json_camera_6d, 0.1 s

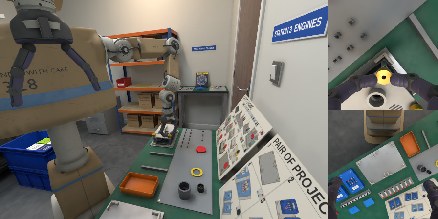R -223 -40 325, 6 94 34, 75 -27 60, 126, tips 0 -74 146, 0 74 147. L 30 152 864, 7 94 35, -80 26 -54, 17, tips 0 18 130, 0 -16 131. Base. Camera 1287, -7 -94 -34
{"right": {"position": [-0.223, -0.040, 0.325], "rotation": [-0.656, -0.219, 0.722, 0.752, -0.270, 0.601], "gripper": 0.126, "thumb": [0.000, -0.074, 0.146], "index": [0.000, 0.074, 0.147]}, "left": {"position": [0.030, 0.152, 0.864], "rotation": [0.594, 0.239, -0.768, -0.802, 0.261, -0.538], "gripper": 0.017, "thumb": [0.000, 0.018, 0.130], "index": [0.000, -0.016, 0.131]}, "base": [0.000, 0.000, 0.000]}

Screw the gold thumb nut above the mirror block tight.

{"right": {"position": [-0.223, -0.040, 0.325], "rotation": [-0.656, -0.218, 0.723, 0.752, -0.270, 0.601], "gripper": 0.126, "thumb": [0.000, -0.074, 0.146], "index": [0.000, 0.074, 0.147]}, "left": {"position": [0.030, 0.151, 0.864], "rotation": [0.614, 0.233, -0.754, -0.786, 0.266, -0.558], "gripper": 0.002, "thumb": [0.000, 0.014, 0.128], "index": [0.000, -0.009, 0.128]}, "base": [0.000, 0.000, 0.000]}
